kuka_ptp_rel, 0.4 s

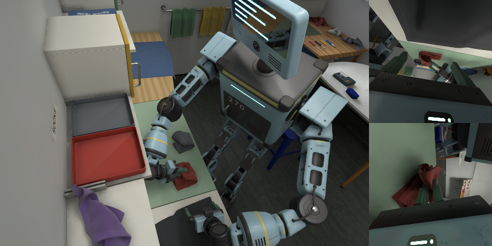R joints 80 7 -79 40 115 -106 -40, 417 -48 41, -81 34 -47, -47 8 88, 12. L joints 87 34 -83 68 123 -76 -97, 502 134 79, -36 -66 -67, 88 -48 0, 110. Torso joints 443. Base. Camera 854 272 1012, -51 -42 -75, -72 69 10

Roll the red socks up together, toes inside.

R: PTP_REL {A1 0.02, A2 0.49, A3 -0.10, A4 1.25, A5 -0.63, A6 0.84, A7 0.34}
R: GRIP(23.1)
